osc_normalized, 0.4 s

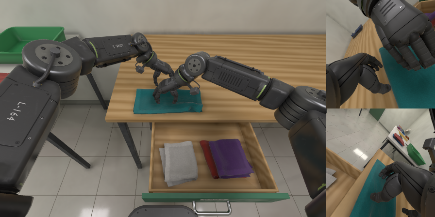R 524 -12 858, -1 0 -100, 7 100 0, 49, tips 12 8 104, 17 70 105, 4 70 105, -11 71 102, -23 73 92. L 628 -3 861, 0 -1 -100, -10 99 -1, 50, tips 13 -8 104, 18 -71 105, 3 -70 105, -10 -71 102, -23 -73 92. Base. Head 0 52. Camera 130 0 1320, 61 0 -79, 0 -100 0

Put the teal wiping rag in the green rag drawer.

[-0.001, 0.004, -0.124, -0.004, 0.001, 0.008, -0.23, 0.000, 0.000, 0.000, 0.000, 0.000, 0.000, 0.000, 0.000, 0.000, 0.000, 0.000, 0.000, 0.000, 0.000, 0.000, 0.005, -0.014, -0.144, 0.005, 0.003, -0.014, -0.22, 0.000, 0.000, 0.000, 0.000, 0.000, 0.000, 0.000, 0.000, 0.000, 0.000, 0.000, 0.000, 0.000, 0.000, 0.000, 0.000, 0.000, 0.000, 0.000, 0.000]
